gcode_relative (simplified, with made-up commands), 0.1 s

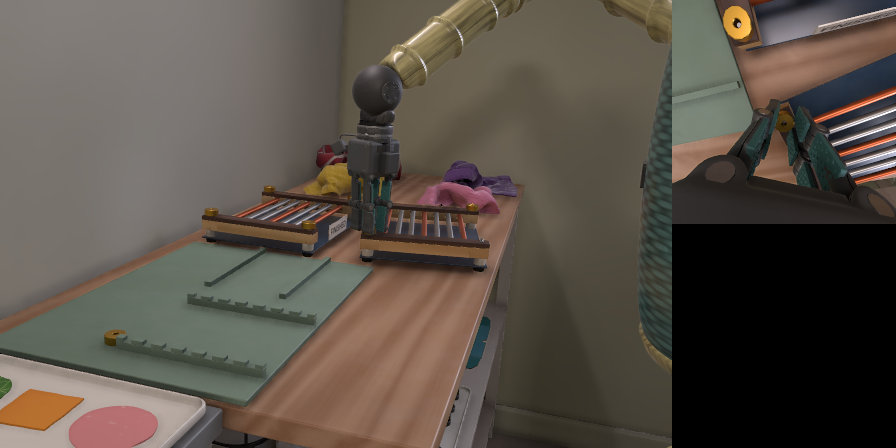R 652 -214 76, 0 0 -100, -33 -94 0, 21. Base. Camera 147 862 366, 46 -86 -24, -88 -48 5

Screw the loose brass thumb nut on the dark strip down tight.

G91 G1 X0.0 Y0.0 Z0.0 A-0.1 B0.0 C-6.4 S13.8
